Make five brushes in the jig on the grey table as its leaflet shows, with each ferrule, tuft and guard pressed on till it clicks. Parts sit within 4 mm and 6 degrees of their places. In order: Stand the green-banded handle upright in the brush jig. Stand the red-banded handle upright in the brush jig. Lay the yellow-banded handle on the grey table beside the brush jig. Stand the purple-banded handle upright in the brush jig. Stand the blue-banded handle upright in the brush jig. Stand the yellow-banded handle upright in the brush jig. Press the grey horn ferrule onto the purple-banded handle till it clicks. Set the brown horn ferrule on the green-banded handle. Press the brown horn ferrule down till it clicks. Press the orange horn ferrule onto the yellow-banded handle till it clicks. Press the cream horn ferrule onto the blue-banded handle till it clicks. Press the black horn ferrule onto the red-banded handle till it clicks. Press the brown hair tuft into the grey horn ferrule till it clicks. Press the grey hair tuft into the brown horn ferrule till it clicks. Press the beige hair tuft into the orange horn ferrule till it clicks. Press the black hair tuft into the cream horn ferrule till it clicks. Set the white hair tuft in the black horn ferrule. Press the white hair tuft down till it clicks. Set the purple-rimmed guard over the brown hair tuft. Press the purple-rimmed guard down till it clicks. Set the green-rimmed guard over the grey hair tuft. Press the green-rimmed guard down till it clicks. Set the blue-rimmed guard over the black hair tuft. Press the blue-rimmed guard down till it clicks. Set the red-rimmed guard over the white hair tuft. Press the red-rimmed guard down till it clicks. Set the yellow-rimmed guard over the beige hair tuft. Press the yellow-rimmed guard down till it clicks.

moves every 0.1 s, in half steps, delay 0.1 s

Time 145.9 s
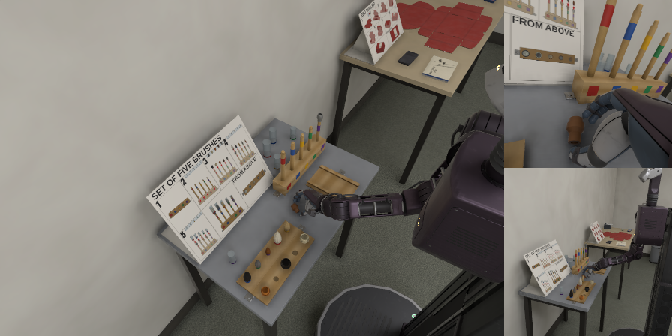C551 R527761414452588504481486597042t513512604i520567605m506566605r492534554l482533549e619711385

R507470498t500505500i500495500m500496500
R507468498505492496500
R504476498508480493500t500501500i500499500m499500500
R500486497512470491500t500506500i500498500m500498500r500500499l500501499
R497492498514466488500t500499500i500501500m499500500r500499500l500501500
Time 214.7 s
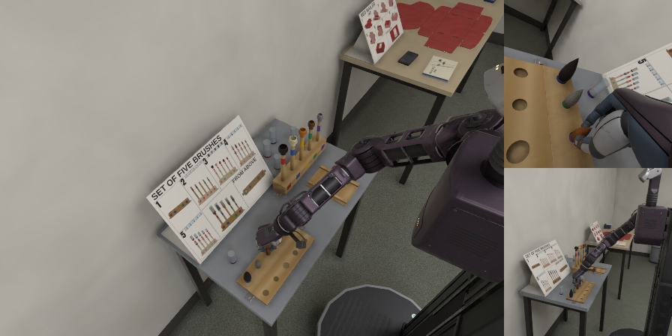C551 R498755371500600500401500488003t513528604i514549605m505537561r492533554l482533548e574688409

R500466500m500500497r500500498l500500498
R506440509r500500498e501474536
R515422521500504500500t501509498i501493498m500500497r500500498l501500498e507466550
R527414540500506500500t501507498i501494498r500500498l500500498
R539414559500506500500t502509498i501493498m500500497r500500498
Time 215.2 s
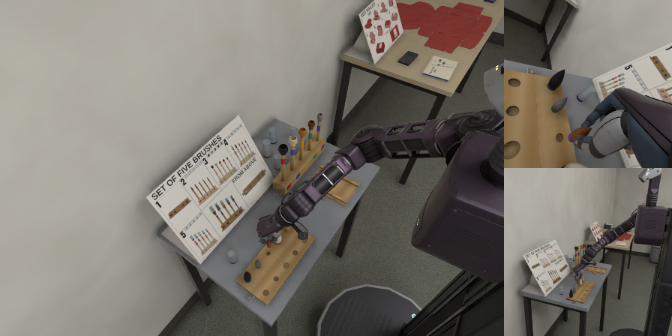C551 R500743374500600500401500490003t512528604i513549605m505537557r492533551l482533546e575684415

R547420575501506498500t502510497i502491497r500500498l500500498
R549430581500506497500t502511497i502490497m500500498r500501498l500501498
R550440587498506499500t502512496i502488496m500500498
R552444591500506500500
R553450594501506498500i501487495m500501498r500501499l500501499e574444555
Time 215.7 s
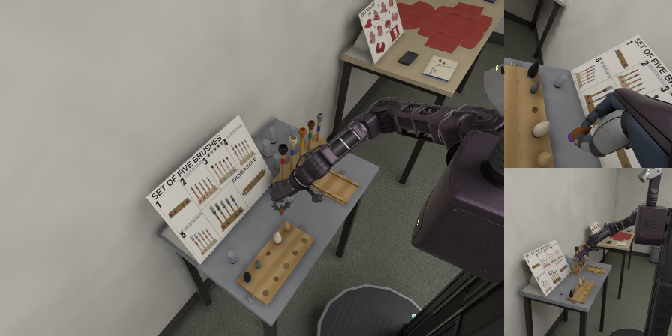C551 R513724396500600500400499495003t513528604i514550605m505537554r492534549l482534543e592671435

R553454596501506498500e576442549
R551460600500508500500e577444540
R551462600500506500500t501510497i502490497r499501499
R549464601500506500500t501507498i501494498
R549468601500506497500t501505499i501495499m500499502r500501500l500500501
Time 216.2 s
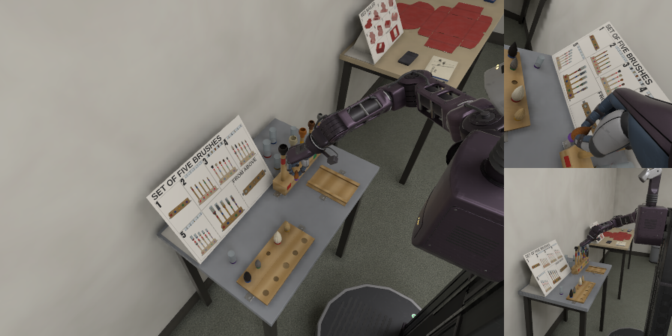C551 R526713422500600500400500501003t513528604i513550605m505538552r491535547l482535543e611658444

R548470603501508498500r500500501
R547472605500506500500i501494498m500499503r500500502l501499502
R546476606500506500500
R546478609500506500500
R545480608501508498500t501507498i501493498
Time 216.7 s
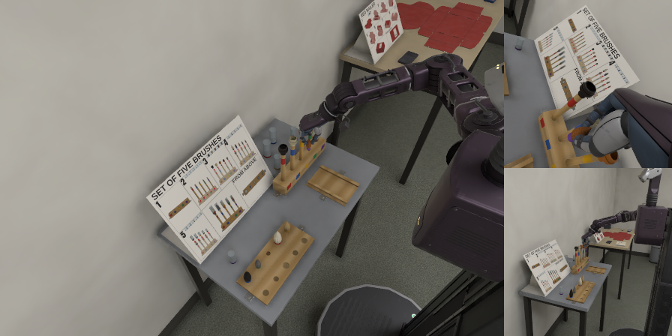C551 R538707449500600500400500507003t513528605i513550605m505537555r492535549l482534545e626649446

R543482609501508498500t501509497i501492497m500500499r500500499
R542488608501506498500t501510497i501491497m500501498l500501499
R539492609500506500500t501511496i501489496r500501498
R535500601500506500500t501512496i502488496
R530508587m500500499l500500499
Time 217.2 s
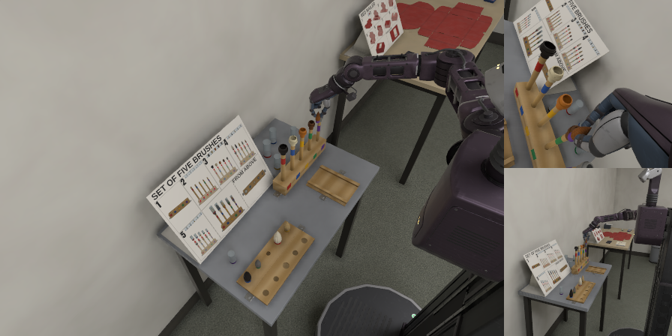C551 R548704476500600499401500513003t513528604i513550605m505538554r492536548l482535544e629647446

R520516560503502500500t501512496e483504502
R511520536
R504512515
R500506503t501508497i501491497
Rt501505499i501495499
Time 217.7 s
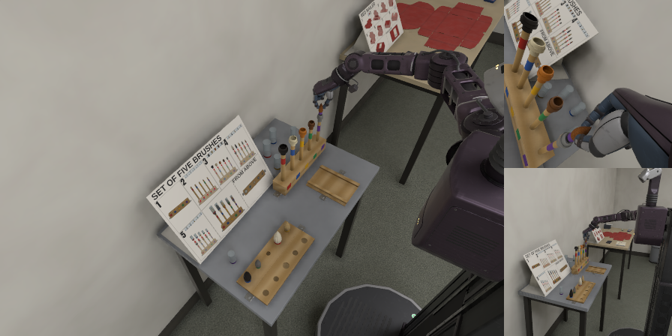C551 R551708486500600500401500514003t513529604i513550605m506538553r492536547l482535543e626648446

Rm500500501r500499501l500500501
Rm500500502
Rr500499502
hold
R501498496
Ri500494498m500499501l501499501
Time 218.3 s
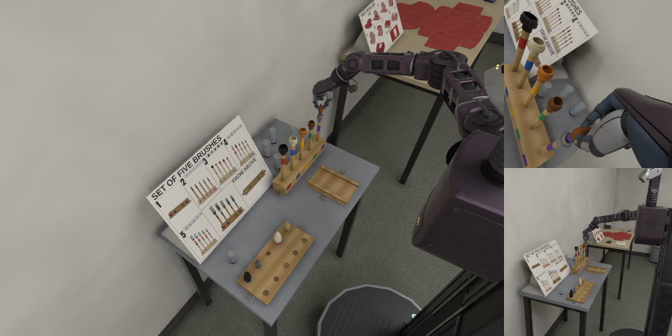C551 R551708486500600500401500514004t513528605i514550606m506538555r492535549l481535544e626648446

hold
R500498497
hold
hold
R500500497499500502500t501510497i502490497
R498504499499500504500t501514495i502486495m500501499r500501499l500501499
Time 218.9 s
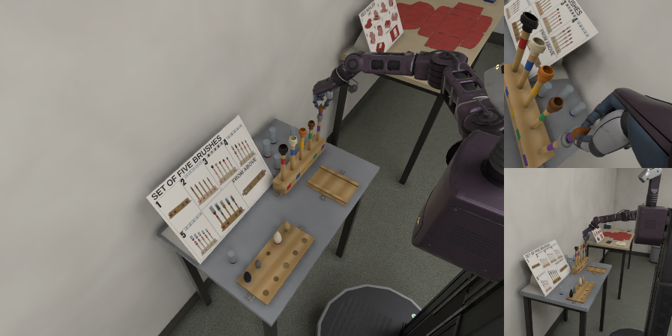C551 R551708486500600500401500514003t513528605i513550606m506537556r492535550l482534545e626648446

R498510499t501515494m500501498r500501498
R498512499t501516494i502485494
R500512497498500499500t501515495i503485494m500500498l500500499
R500512497
R501516498
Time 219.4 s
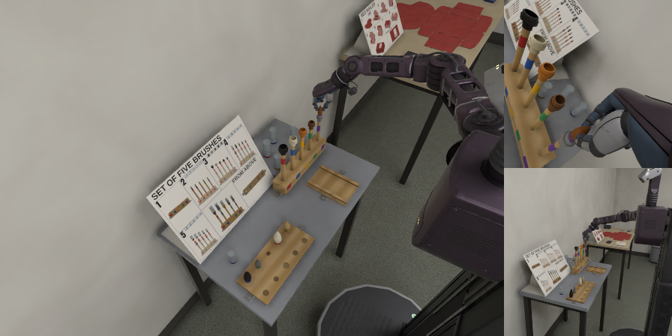C551 R550711486499600499401499514002t513529604i513549605m506538553r492536548l482535544e625650446

R501520498
R502528497t502518493i502482492r500500499
R501534498500500497500t503521492i503479491
Rt503524490i502476489
Rt503527488i502474487
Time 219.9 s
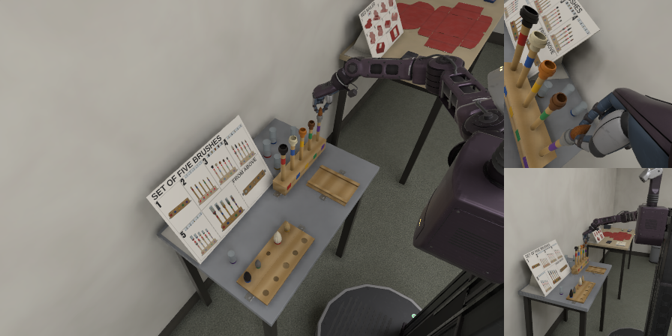C551 R550712486498600499401498514002t511529604i514549605m506537553r492536547l482535543e624651446

R501514498t505529486i505471484
R501502498t506531485i506470483
R500492497
R500486497t506531484
R500486497
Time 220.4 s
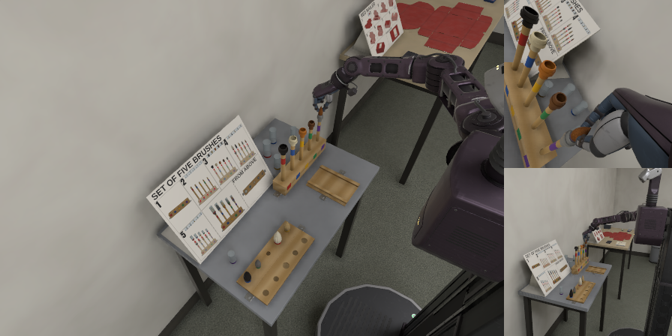C551 R551711486499600499401500514002t511528604i514547605m506537553r492536547l482535543e625650446

Rt504525489i504478489l500501499
Rt504516494i503486494m500501499r499501499
R500498497t503515495i502487495
R500498497
Rt504516495
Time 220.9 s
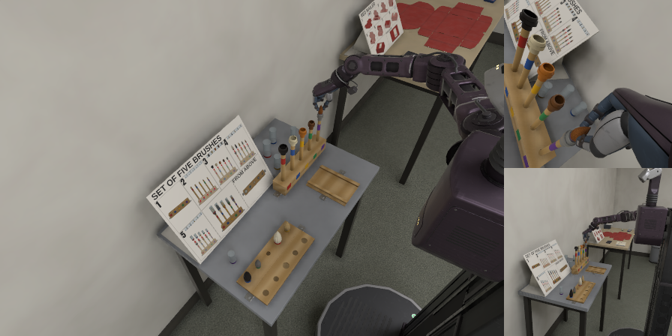C551 R550710486499600499401499514003t510528604i514548605m506538552r491536546l481536542e625650446

hold
hold
hold
hold
hold
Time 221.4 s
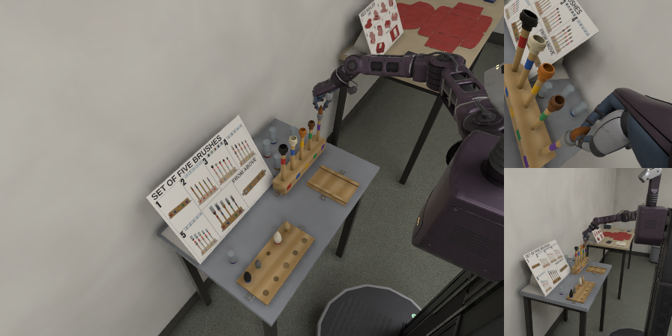C551 R550710486499600499401499514003t512528605i513548605m506538552r491536546l481536542e625650446

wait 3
R500504497
R500508497t501512496i502489496m500500501
Rt501504499i501496499m500500501
R500502497t500499500i500501500m500500499
Rt500497500i499503500m500500499
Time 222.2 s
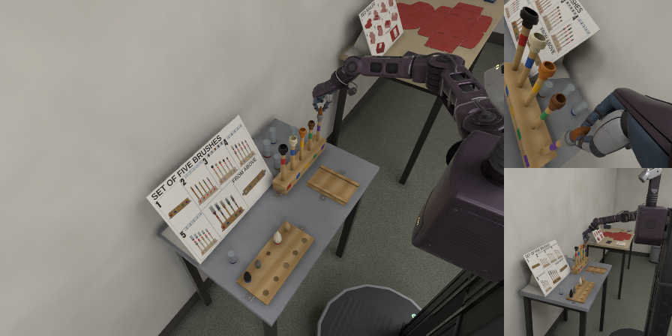C551 R550711486499600499401500514004t511527605i514549606m506538552r491536546l481536542e625650446

R500498497t501500500i499500500
R500484497t500498500i499502500
R500470497t501493500i500508500m500499502r500500501l500499502
R499460494t501494500m500499506r500498505
R500460487m500499505r500499504l501498505
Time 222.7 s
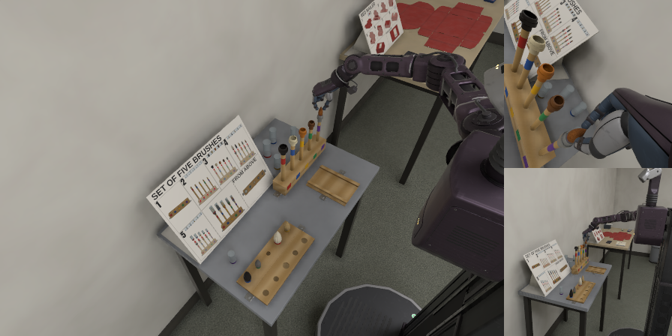C551 R550709486499600499401499514009t512524605i513552606m506538552r491536546l481535542e625649446

R495470466m500499507r500498506l501498505
R490488446m500500505r500500503
R484504421m499500505r500500503l500500502
R477512403r500500502l500500501
R471518391500500500500l500500501
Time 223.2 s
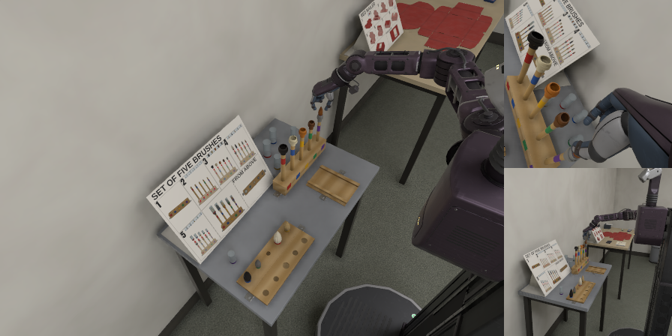C551 R549704476499600499401500514016t512520605i513559606m506537561r491535553l482533548e630646446

R468522389m500500501e497502500
R465524389r500500501l501500501
R461524391
R458528392r500499501
R457528393500500500500
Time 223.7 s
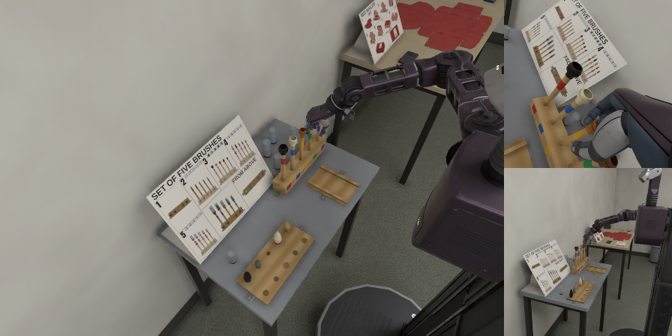C551 R541709450499600499401500514016t512520605i513559606m505537562r491534555l482533550e628648446

R456528395
R453528395
R452530397
R450530396e426548482
R449530400e423546476
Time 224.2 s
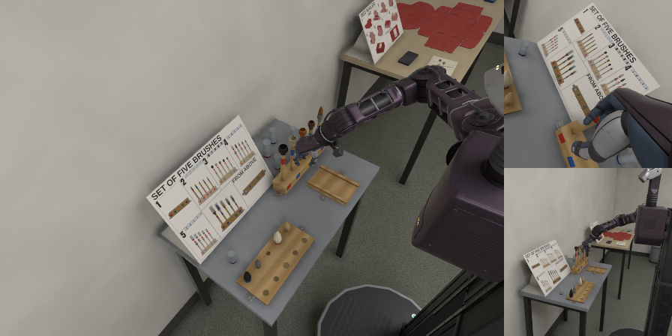C551 R528717421500600499401500514016t512520605i513559606m505537562r491533556l482533550e611662443

R449530400e424550468
R448532402e420550460
R444534401
R443532403
R443534403
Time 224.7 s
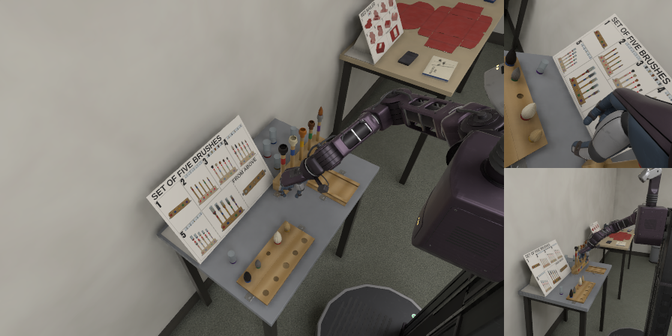C551 R515726397500600499401500514016t512520605i513559606m505537562r491533556l482533550e590674433

R441534404
R440536406e425534427
R439538408502500501500e427528421
R438538412
R442536420
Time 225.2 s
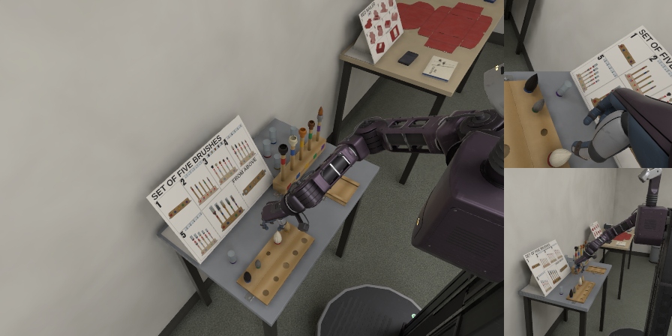C551 R501734376500600499401500514016t512520605i513559606m505537562r491533556l482533550e575681418

R451536431500500500500
R464534451
R477528471
R490516487
R496506495
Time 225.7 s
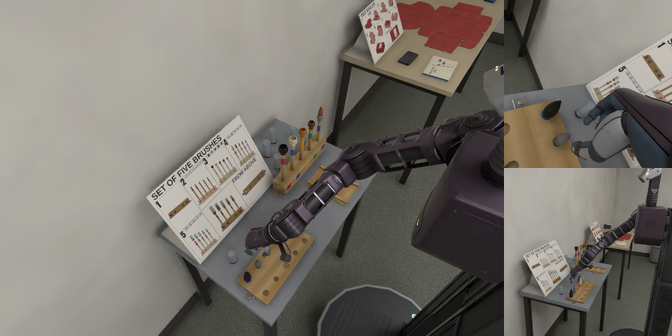C551 R490743360500600500401500514016t512520605i513559606m505537562r491533556l482533550e565686400

hold
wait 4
R502500501
hold
hold
R501500498
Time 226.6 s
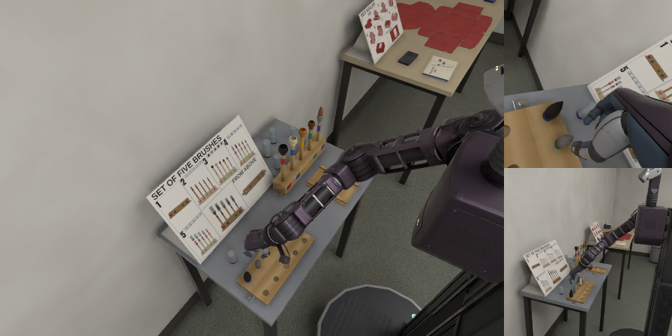C551 R490744361500600500401500514016t512520605i513559606m505537562r491533556l482533550e565686400

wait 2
R501516498
R500532497
R501544496
R501544496e499508482
R501538498
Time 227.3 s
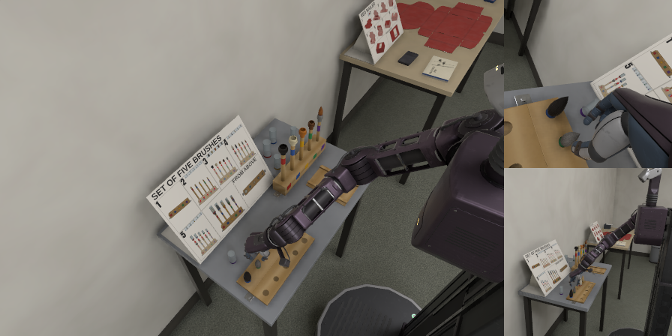C551 R490749360500600500401500514016t512520605i513559606m505537562r491533556l482533550e565688397

R500524500
hold
R501504498
hold
Rt500506500i500494500
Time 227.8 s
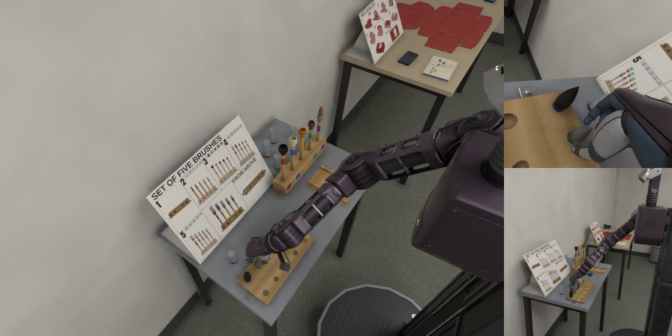C551 R490755360500600500401500514016t512520605i513559606m505537562r491533556l482533550e565689395

hold
Rt500506500i500494500
Rt500506500i500494500
Rt500505500i500494500
hold
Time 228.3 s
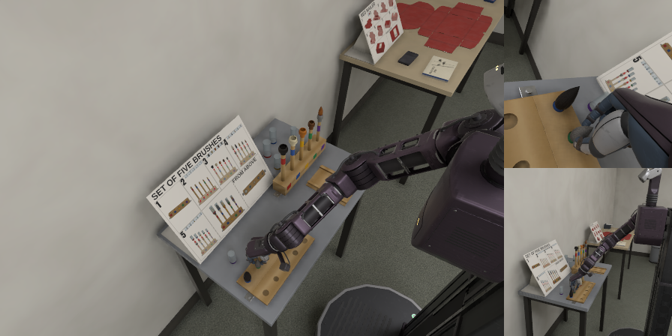C551 R490755360500600500401500514006t513526605i513552606m505537562r491533556l482533550e565689395

Rt501505498i501494498
Rt501510496i502490496m500500497r500500498l500500498
Rt501514495i502487495
Rr500500497
R501492498t501514495i502487495m500500497l501500498
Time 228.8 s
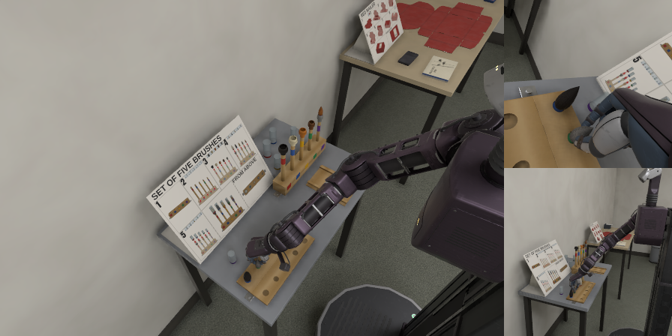C551 R490755360500600500401500514004t512527604i513550606m505537560r491533554l482533548e565689395

R500480500r500500498
R505464506m500500497r500500498l501501498
R517454520
R531446538t502513496m500500497r500500498l500500498
R546442559
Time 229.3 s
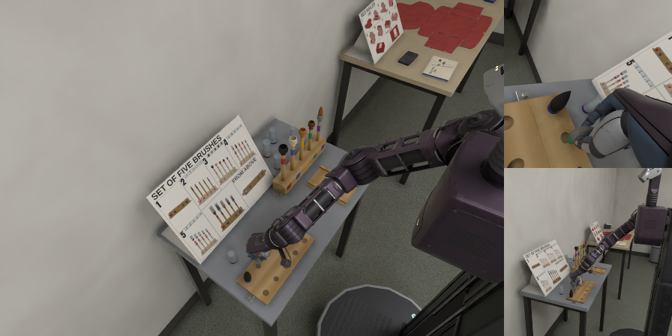C551 R491749362500600500401500514004t512528604i513550605m505537557r491533551l483534546e566687400

R554438572m500500498r500500498l500500498e545472591
R558440580m500500498r500501498e552464591
R558442583e558460586
R557444587e565458580
R556446589e568456576
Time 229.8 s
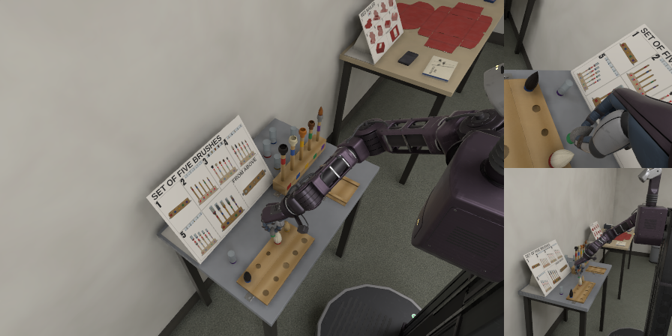C551 R505732382500600500401500514004t513527604i513550605m505537554r492534549l482534544e582679425

R555448590t501514496m500501499r500501499l500501499e570450570
R554450592
R550452594
R549452596
R550454597
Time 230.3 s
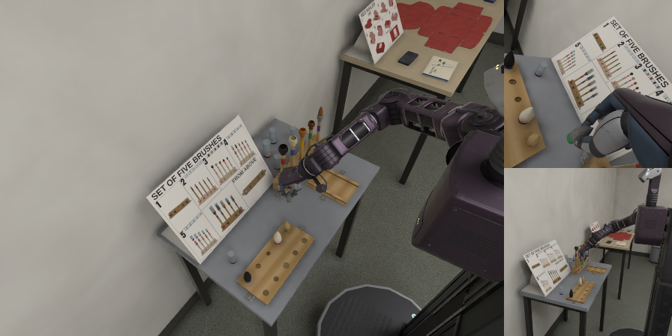C551 R517721403499600500401499514004t512527605i513550605m505538553r492535548l482535543e597668438

R546456599
R545460601
R541462603
R541462603
R539464606
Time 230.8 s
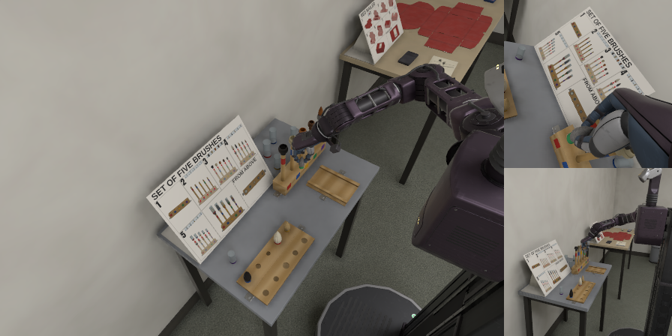C551 R529710429500600500401500514004t512527605i513550605m505538553r492535548l482535543e616655445

R536468606e544458505
R533474609501500498500
R531476610
R527484605
R521492595
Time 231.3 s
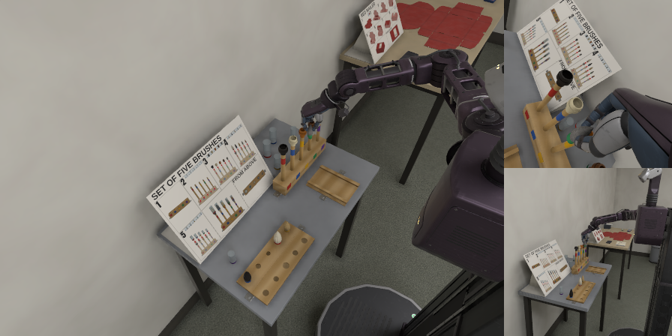C551 R539702459500600500401500514004t512527605i513550605m505538553r492535548l482535543e626646446

R514504575
R509516549
R504518525
hold
hold
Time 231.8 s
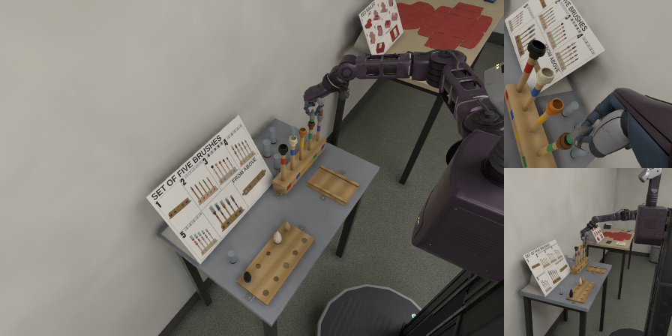C551 R541705474500600500401500514004t512527605i513550605m505538553r492535548l482535543e624647446

hold
hold
hold
R498498496
hold
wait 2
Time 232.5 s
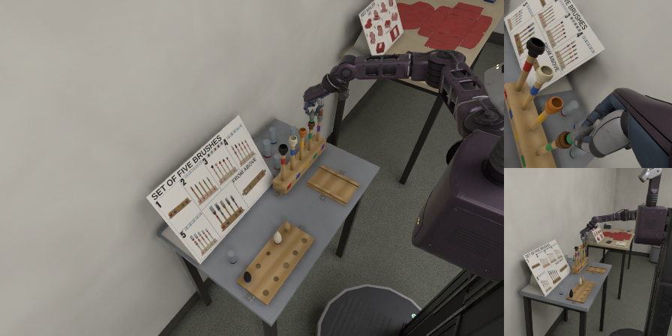C551 R541705474500600500401500514004t512527605i513550605m505538553r492535548l482535543e624647446

R501500496499500502500t503522491i504480491m500500501r500501500
R501504496497500500500t505531485i506471484
R501510496497500500500t505532484i506470483
R500514497r500501499
R500514497m500500499
R500512497i506470483
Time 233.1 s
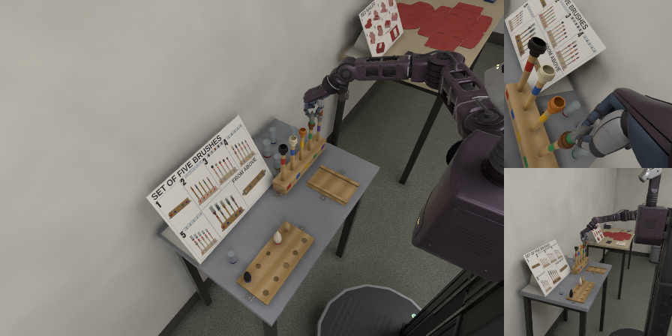C551 R541706474500600498401500514003t513529604i514550605m505538553r492536548l482535543e624648446

R500516497
R500520497
R500528497500500497500
R500534497
R501534498
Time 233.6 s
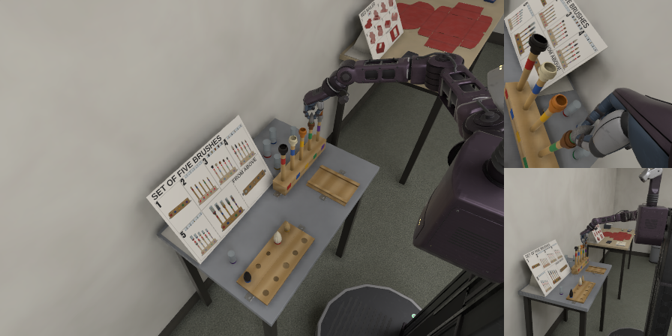C551 R541709473499600499401499514003t512528604i513550605m505538553r492536547l482535543e623650446

R501530498
R501518498
R500504500
R500496500
R501488498
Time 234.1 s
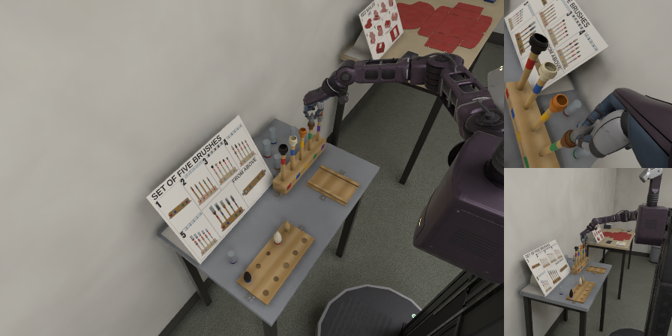C551 R541708474500600499401500514003t512529604i513550605m505538553r492536547l482535543e623649446

R501488496
hold
hold
hold
hold
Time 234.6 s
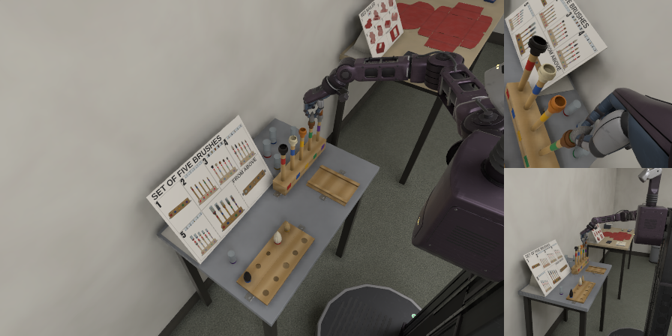C551 R541707473500600498401501514003t512529604i513550605m505538553r492536547l482535543e624649446

hold
R500498497
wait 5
R500502497
R500508497t503524490i505476489
Rt501509497i502491497
R501504498t500499500i500501500
Rt500497500i500503500
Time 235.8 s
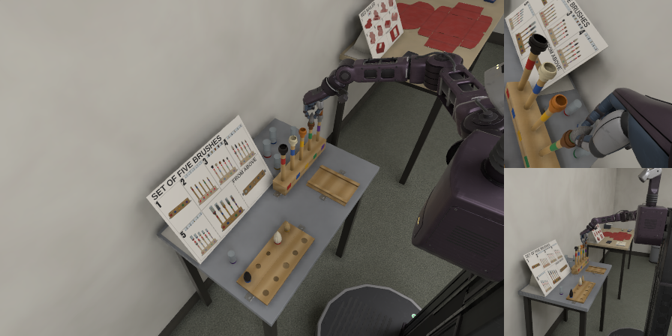C551 R541708474500600498401501514005t512527604i513551606m505538553r492536547l482535543e623649446

R500498497t500500499i499500500
R500486497t500499500i499501500
R500470497t500492500i499508500m500500502r500500501l500500501
R501456496m500497504r500500503l500499504
R500454490t501494500m500500505r500499503
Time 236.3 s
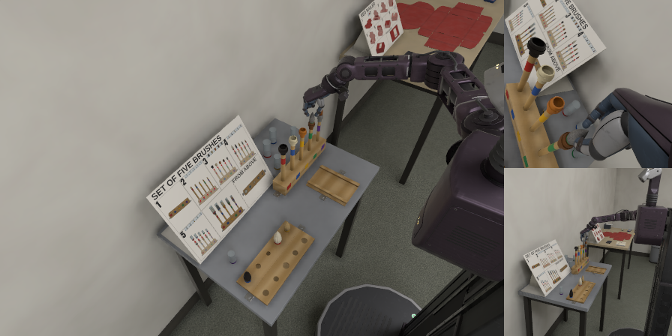C551 R541705474500600498401501514012t512523604i512556606m505538553r492536547l482535543e624648446

R501468476i500502500m500498504r500498506e514482501
R499490454m500500505r500499503l501498503e514484501
R495510429m500500502r500500503l501499503e516492499
R491522411m500500502r500500502e515506496
R488532399500500500500m500500502e505516496
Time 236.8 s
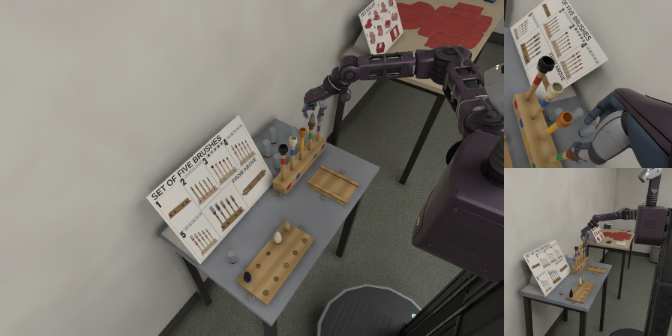C551 R541702461501600499401501514017t513519604i512560606m505536559r492535553l482532549e627645446

R484538394m500500502l500500501e494518498
R478544392m500500502r500499501
R474546394500500500500m500501501
R470548396m500501501
R469548397
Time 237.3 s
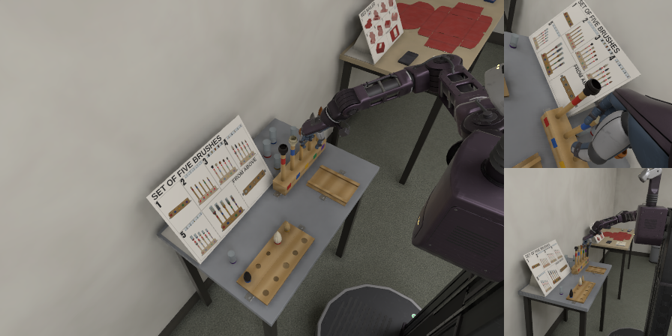C551 R535713435501600499401501514017t513519604i512560606m506536562r492534555l482532550e622653446

R466550398
R464550401502500501500
R460552406
R457554406e433560470
R453556408e429558462
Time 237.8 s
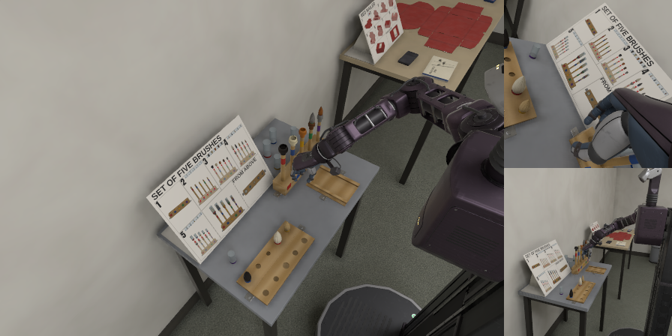C551 R526726411500600499401500514018t513519604i512560606m506537562r492534555l482532550e607668440

R453558413e431558456
R457556423
R463554435
R472544454
R483534472
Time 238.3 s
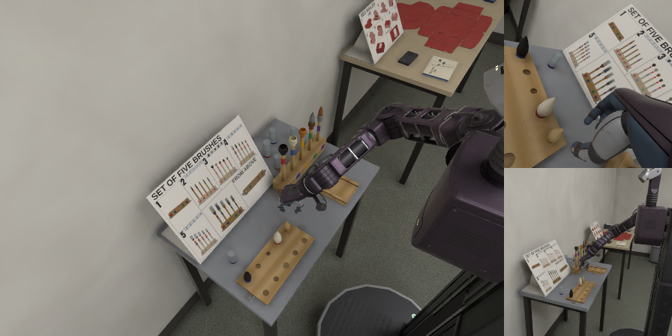C551 R516738394501600499401501514018t513519604i512560606m506537562r492534555l482532550e594679431

R491520488
R498508496
hold
hold
R500516497
R498534499
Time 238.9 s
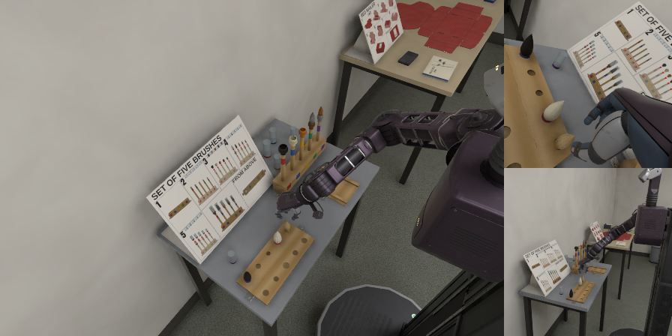C551 R515742392500600499401500514018t513519604i512560606m506537562r492534555l482532550e592682427

R500546497
R498548499
R500538497
R500526497
R501512498
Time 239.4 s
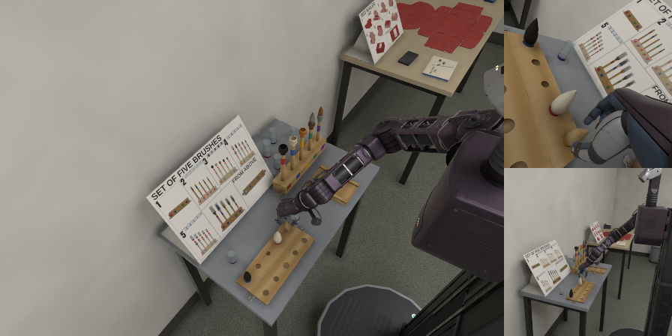C551 R514753392500600499401500514018t513519604i512560606m506537562r492534555l482532550e592687423

hold
hold
Rt500504500i501494500
hold
R498500499i500493499
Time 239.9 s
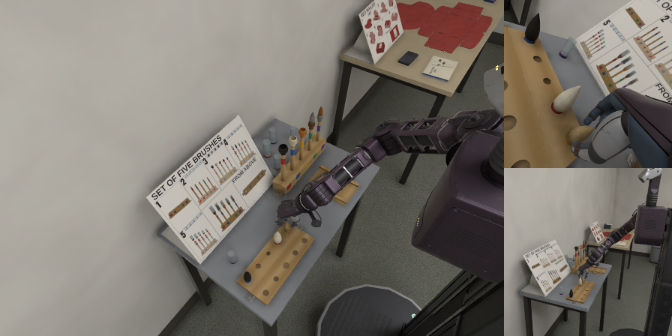C551 R515754392500600499401500514013t513521604i513556606m506537562r492534555l482532550e592687423

Rt500504500i500494499
R500500497i500495500
Rt499503500
Rt499500500i500501500
Rt500504499i501496498m500500499
